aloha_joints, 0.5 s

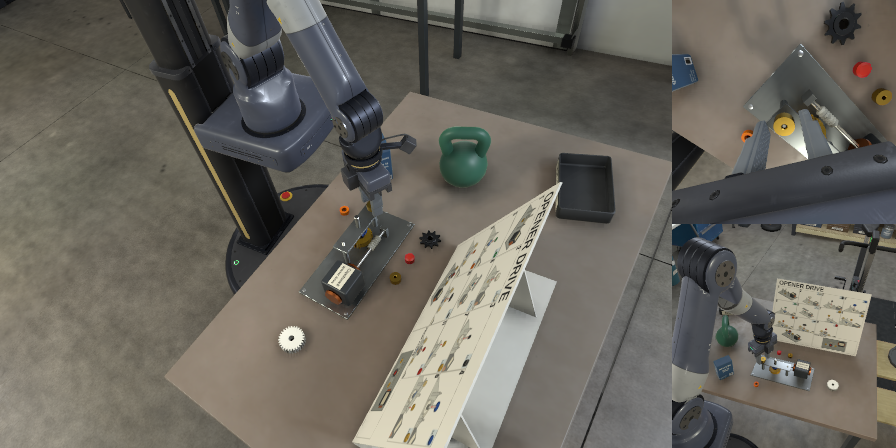R joints 24 36 105 0 39 101, 405 -152 814, 0 0 -100, 82 -58 0, 36. Torso joints 451. Base. Camera 754 -677 1541, -42 48 -77, 86 48 -17
[0.415, 0.625, 1.839, -0.002, 0.674, 1.770, 0.33, 0.451, 0.000, 0.000, 0.000]

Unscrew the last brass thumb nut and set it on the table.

[0.415, 0.628, 1.837, -0.002, 0.674, 1.771, 0.00, 0.451, 0.000, 0.000, 0.000]
